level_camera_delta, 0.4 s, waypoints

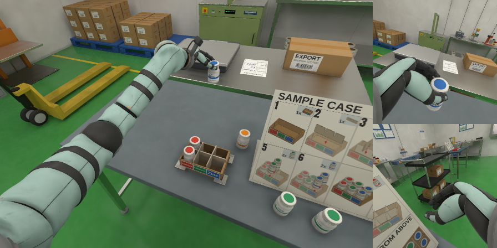R 561 399 125, 16 57 80, 98 0 -19, 14, tips 12 26 104, 18 53 106, 4 52 105. L 78 308 623, 83 54 12, 14 0 -99, 33, tips 11 -14 104, 19 -59 105, 3 -61 105. Base. Head 20 36. Camera 570, -4 70 72, 100 5 0

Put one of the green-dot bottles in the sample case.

R498499500500500500501t500500500m500500500 L497500500500500500485t503477495i499512497m500510497 B438588564
